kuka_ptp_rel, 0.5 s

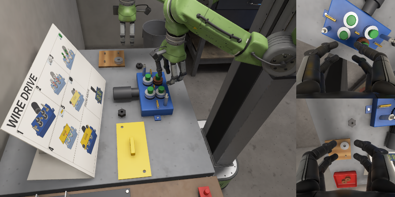R joints -8 -19 63 74 108 162 30, 454 -143 140, 0 0 -100, 7 100 0, 38, tips 18 -27 146, 18 27 147, -18 27 146, -18 -27 146. L joints -26 -55 80 85 125 141 -93, 320 85 121, 0 0 -100, 44 -90 0, 35, tips 19 26 147, 18 -25 147, -18 -24 146, -18 24 147. Torso joints 811. Base. Camera 498 650 635, -13 -66 -74, -99 13 6

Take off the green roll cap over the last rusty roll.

R: PTP_REL {A1 -0.08, A2 -0.31, A3 0.18, A4 0.21, A5 -0.09, A6 0.06, A7 0.01}
L: PTP_REL {A1 -7.65, A2 5.78, A3 1.97, A4 -8.57, A5 1.35, A6 -1.39, A7 -10.90}
L: GRIP(33.0)
